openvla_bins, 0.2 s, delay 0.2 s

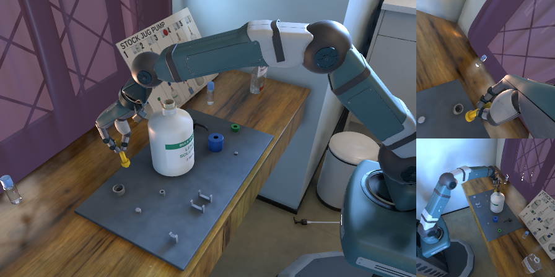R -223 21 876, 8 79 61, -98 -3 17, 0, tips 15 39 123, 23 52 125, 5 56 125. Base. Camera 721, 0 -78 -63

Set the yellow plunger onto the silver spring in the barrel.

142 97 121 126 138 126 0 128 128 128 128 128 128 128 128 128 128 128 128
